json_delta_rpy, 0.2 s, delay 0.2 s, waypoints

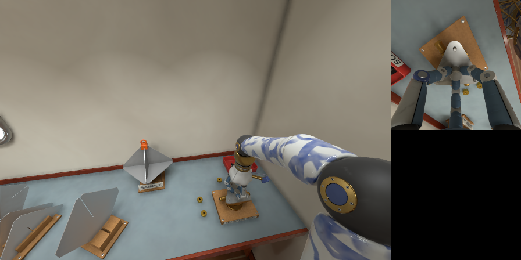R 450 53 102, 0 -1 -100, -74 67 0, 18, tips 0 -18 146, 15 9 147, -14 8 146. Base. Camera 28 165 668, 83 13 -54, 16 -99 0

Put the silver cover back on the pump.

{"arm": {"position": {"x": -0.1, "y": -0.2, "z": -1.9}, "rotation": {"roll": 0.0, "pitch": -0.1, "yaw": 0.2}, "grip": 0.02, "thumb": {"thumb_x": 0.0, "thumb_y": 8.1, "thumb_z": -3.7}, "index": {"index_x": -11.1, "index_y": -7.5, "index_z": -6.1}, "middle": {"middle_x": 9.1, "middle_y": -5.5, "middle_z": -4.6}}, "base": {"forward": 0.9, "left": 0.3, "turn_left": 0.0}}
